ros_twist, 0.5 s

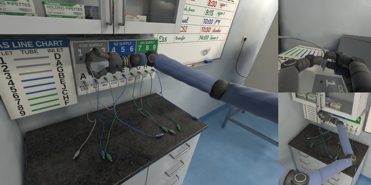R 995 29 425, 23 97 0, -12 2 99, 5, tips 0 -15 157, 15 10 160, -15 14 161. Base. Camera 367 320 644, 60 -64 -47, -70 -71 7

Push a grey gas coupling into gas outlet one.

twist: {linear: {x: 0.060, y: -0.004, z: 0.010}, angular: {x: 0.00, y: 0.01, z: 0.00}}
gripper: {position: 0.000}
thumb: {thumb_x: 0.000, thumb_y: -0.008, thumb_z: 0.007}
index: {index_x: 0.000, index_y: 0.007, index_z: 0.004}
middle: {middle_x: 0.000, middle_y: 0.009, middle_z: 0.005}
cmd_vel: {linear: {x: 0.000, y: 0.000}, angular: {z: 0.000}}
